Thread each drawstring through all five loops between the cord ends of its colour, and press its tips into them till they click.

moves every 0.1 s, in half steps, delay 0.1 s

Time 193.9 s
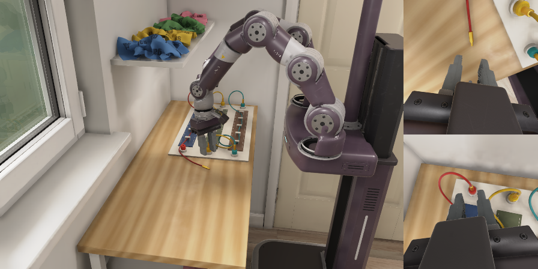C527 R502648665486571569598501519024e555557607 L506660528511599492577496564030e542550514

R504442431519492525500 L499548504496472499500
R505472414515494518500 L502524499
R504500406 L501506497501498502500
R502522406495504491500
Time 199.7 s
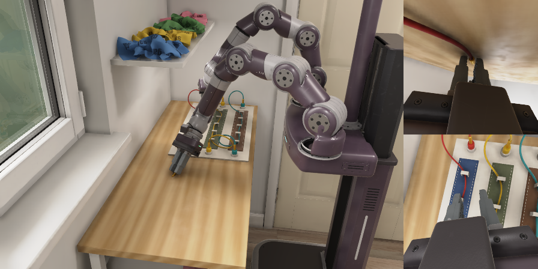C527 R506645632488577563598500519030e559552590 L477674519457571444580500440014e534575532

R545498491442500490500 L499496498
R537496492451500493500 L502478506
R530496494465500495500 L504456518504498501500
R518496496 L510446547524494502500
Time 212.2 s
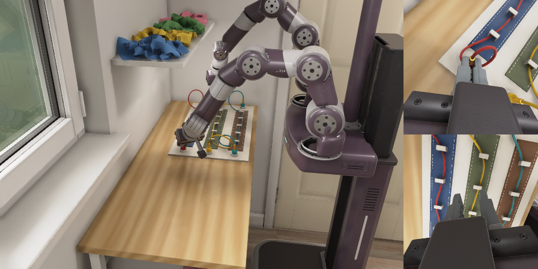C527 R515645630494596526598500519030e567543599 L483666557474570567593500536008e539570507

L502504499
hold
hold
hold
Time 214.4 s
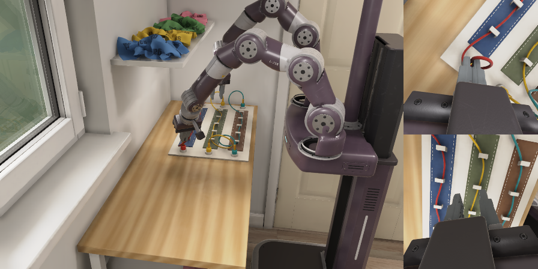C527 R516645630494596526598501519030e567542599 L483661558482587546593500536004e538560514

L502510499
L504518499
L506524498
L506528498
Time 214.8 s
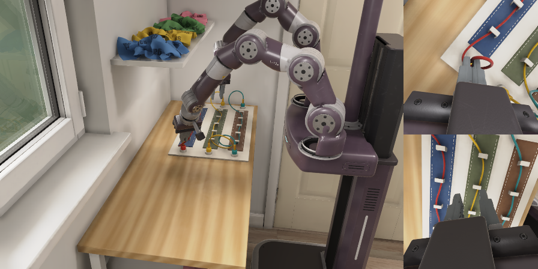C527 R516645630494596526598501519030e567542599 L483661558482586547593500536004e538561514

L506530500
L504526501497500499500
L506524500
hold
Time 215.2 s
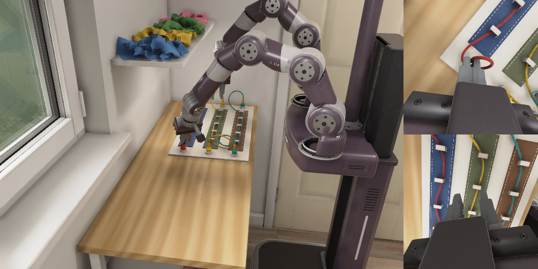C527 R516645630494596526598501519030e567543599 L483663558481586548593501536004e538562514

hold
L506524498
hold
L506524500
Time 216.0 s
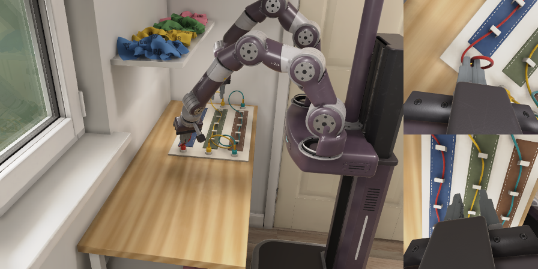C527 R516645630494596526598501519030e567543599 L483663558481586547593501536004e538562514

L502506499
L502500499
L502496499497500499520
hold
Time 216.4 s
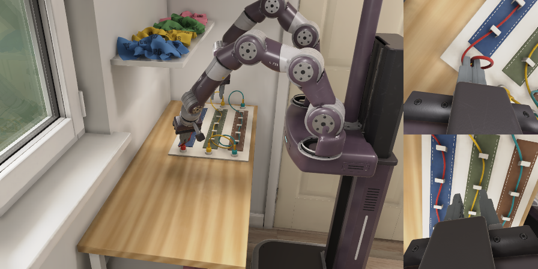C527 R516645630494596526598501519030e567543599 L483662558482587546593500536005e538561514

L502498499500500500500
hold
hold
hold
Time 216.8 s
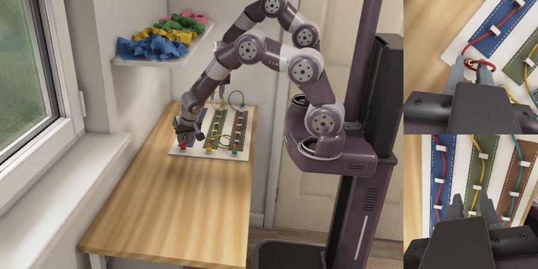C527 R516645630494596526598501519030e567542599 L483662558482587546593500536024e538561514

L504488492
L506476485
L509460478
L516450471500500500506
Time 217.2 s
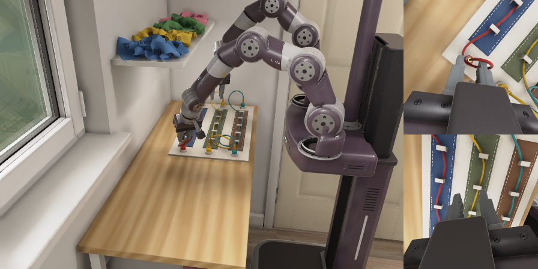C527 R516645630494596526598501519030e567542599 L483659556482587546593500536024e539559513

L524456464496500499500
L532472457490500495500
L544482443482500491500
L554486429475500489500
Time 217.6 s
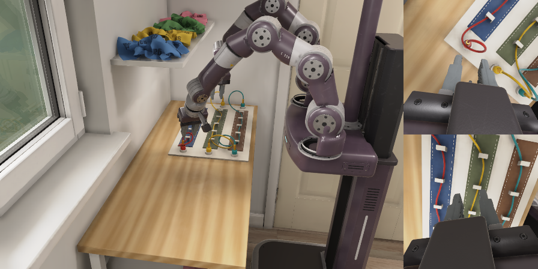C527 R516645630494596526598501519030e567542599 L489651547484589542593500536030e545551508

L561490424468500487500
L562492422461500486500
L562492422459500484500
L559492425459500486520
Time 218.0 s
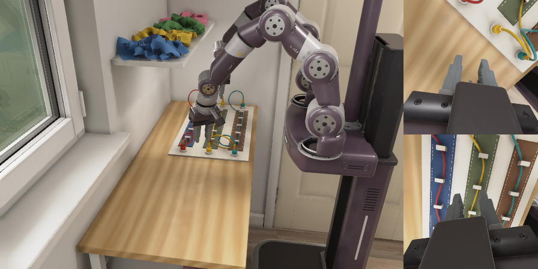C527 R516645630494596526598501519030e567542599 L502648531493598519593500536030e553543505

L547494440469500489500
L534498457480500492500
L518498477490500495500
hold
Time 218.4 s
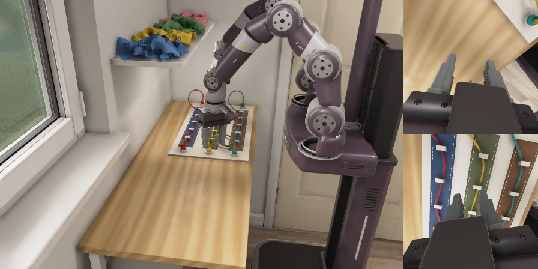C527 R516645630494596526598501519030e567542599 L511647520500600501593500536050e557539505

hold
hold
hold
hold
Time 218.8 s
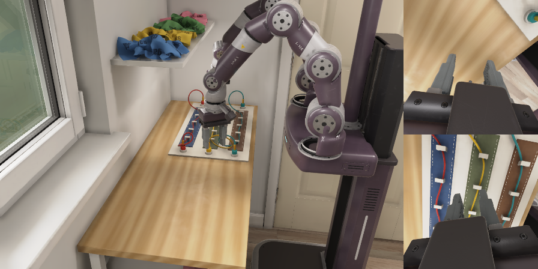C527 R516645630494596526598501519030e567542599 L511647520500600500593500536050e557539505

hold
hold
hold
hold
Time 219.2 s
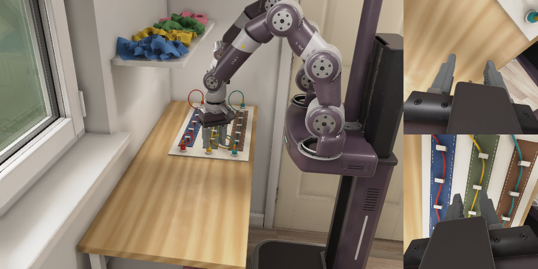C527 R516645630494596526598501519030e567542599 L512647520500600500593500536050e557539505

hold
hold
hold
hold
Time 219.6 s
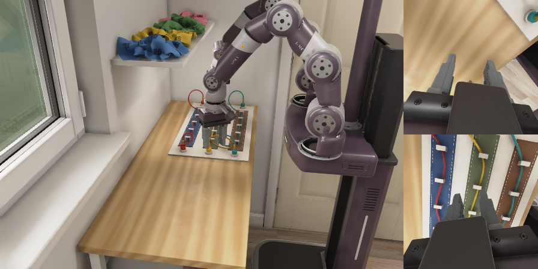C527 R516645630494596526598501519030e567542599 L512647520500600500593500536050e557539505

done
